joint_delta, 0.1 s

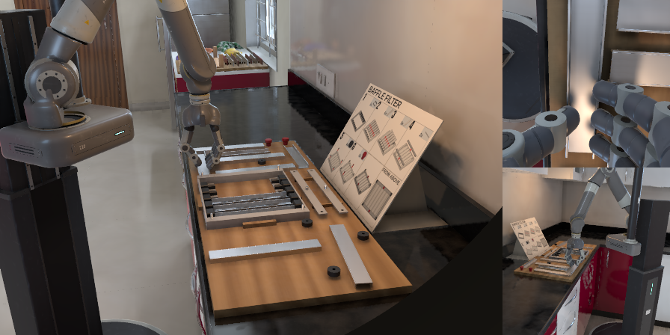R joints -48 28 19 130 -29 28 37, 229 364 54, 0 0 -100, 77 64 0, 10, tips 0 -19 176, 30 15 179, 0 15 178, -30 15 178. Torso joints 815. Base. Camera 1110 -828 586, -48 80 -36, 86 50 -3

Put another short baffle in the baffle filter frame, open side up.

R523474522499509532463490t500511496i500495498m500495498r500495498 B500500500
